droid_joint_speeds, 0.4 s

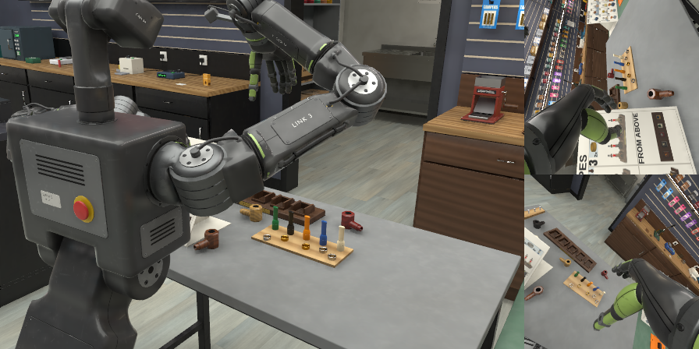R joints 113 34 -60 108 -94 114 -110, 408 -123 448, 0 0 -100, 100 0 0, 96, tips 15 -12 123, 21 106 124, 4 106 125, -13 107 122, -28 104 102. L joints 76 59 -68 144 56 -69 9, 390 124 220, 50 15 -86, -36 93 -5, 33, tips 15 -23 124, 23 -71 125, 6 -71 125, -10 -40 66, -22 -39 59. Torso joints 469. Base. Camera -556 -676 642, 81 47 -34, 50 -86 1

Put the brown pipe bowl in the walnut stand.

[0.00, 0.00, 0.00, 0.00, 0.00, 0.00, 0.00, 0.00, 0.000, 0.000, 0.000, 0.000, 0.000, 0.000, 0.000, 0.000, 0.000, 0.000, 0.000, 0.000, 0.000, 0.000, 0.000, -0.34, 0.03, -0.24, -0.05, -0.32, 0.61, -0.65, 0.66, 0.000, 0.000, 0.000, 0.000, 0.000, 0.000, 0.000, 0.000, 0.000, 0.000, 0.000, 0.000, 0.000, 0.000, 0.000, 0.000, 0.000, 0.000, 0.000]
